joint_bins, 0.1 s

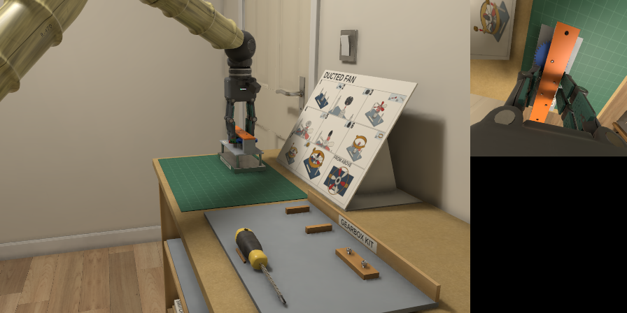R joints 133 -3 -8 69 8 -66 -54, 922 -248 102, 0 0 -100, -74 67 0, 41. Torso joints 484. Base. Camera -169 -917 360, 82 52 -25, 53 -85 -1

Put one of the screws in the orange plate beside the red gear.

128 128 128 128 128 128 128 94 128 128 128 128
